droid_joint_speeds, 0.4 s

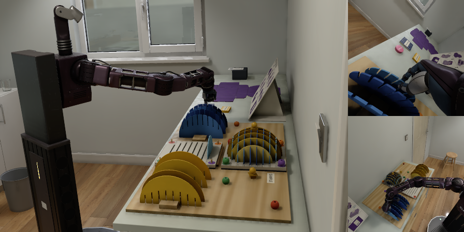R joints 71 50 -66 55 93 -61 -34, 613 -339 110, -4 -3 -100, 84 54 -5, 0, tips 18 33 104, 18 44 104, 5 33 54, -8 32 49, -18 32 46. Torso joints 692. Base. Camera -858 -1655 683, 65 70 -30, 72 -70 -6

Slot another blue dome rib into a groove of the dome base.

[0.40, 0.07, -0.12, 0.12, 0.03, -0.29, 0.19, 1.00, 0.000, 0.000, 0.000, 0.000, 0.000, 0.000, 0.000, 0.000, 0.000, 0.000, 0.000, 0.000, 0.000, 0.000, 0.000, -0.007, 0.000, 0.000, 0.000]
